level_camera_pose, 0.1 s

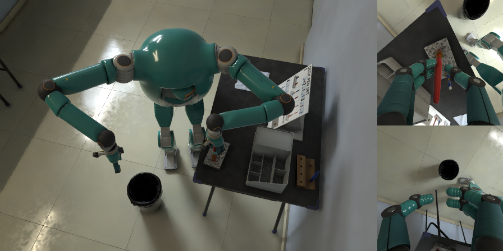R -356 1332 615, 0 100 0, -22 0 98, 21, tips 0 -20 129, 12 19 130, -12 18 130. L 85 1313 677, 3 100 2, -64 0 77, 15, tips 0 16 145, 12 -15 147, -12 -16 147. Base. Camera 2178, -2 85 52, 100 2 0
R411833404500600500478500598021t500500500i500500500m500500500 L521828419503600502436500577015t500500500i500500500m500500500 B500500500

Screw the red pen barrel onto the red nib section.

L521828419502600503406500535014
